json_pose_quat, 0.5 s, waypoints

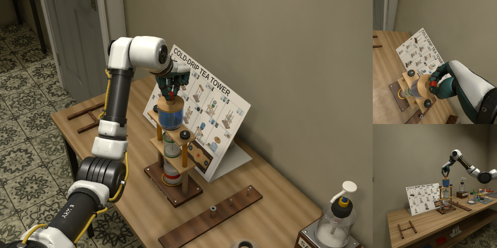R 652 -276 376, -1 -5 -100, 97 -23 0, 9, tips 15 35 125, 24 58 124, 6 60 125, -10 43 56, -22 42 51. Base. Camera -295 -519 1148, 73 15 -67, 21 -98 0
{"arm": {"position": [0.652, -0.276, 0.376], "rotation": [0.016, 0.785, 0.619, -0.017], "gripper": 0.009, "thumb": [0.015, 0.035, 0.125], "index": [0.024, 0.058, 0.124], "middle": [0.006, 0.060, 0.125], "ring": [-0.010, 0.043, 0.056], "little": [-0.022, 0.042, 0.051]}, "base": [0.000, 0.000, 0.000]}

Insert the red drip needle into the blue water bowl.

{"arm": {"position": [0.653, -0.276, 0.412], "rotation": [0.018, 0.785, 0.619, -0.012], "gripper": 0.042, "thumb": [0.015, 0.018, 0.125], "index": [0.024, 0.075, 0.125], "middle": [0.006, 0.076, 0.124], "ring": [-0.010, 0.041, 0.060], "little": [-0.022, 0.041, 0.054]}, "base": [-0.001, 0.000, -0.001]}
